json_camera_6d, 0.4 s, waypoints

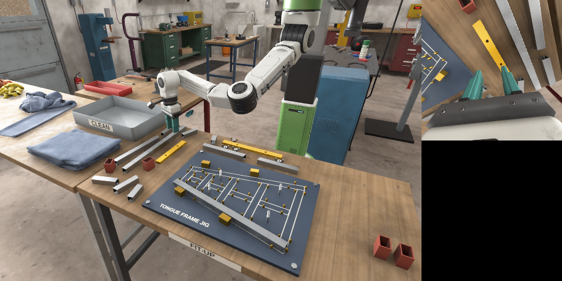R -178 -60 1143, 2 86 50, -64 -38 67, 42. Base. Camera 658, -1 -87 -50
{"arm": {"position": [-0.178, -0.060, 1.143], "rotation": [-0.769, 0.331, -0.547, -0.639, -0.378, 0.670], "gripper": 0.042}, "base": [0.000, 0.000, 0.000]}

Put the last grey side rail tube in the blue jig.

{"arm": {"position": [-0.238, -0.103, 1.249], "rotation": [-0.477, 0.443, -0.759, -0.879, -0.234, 0.415], "gripper": 0.042}, "base": [0.000, 0.000, 0.000]}
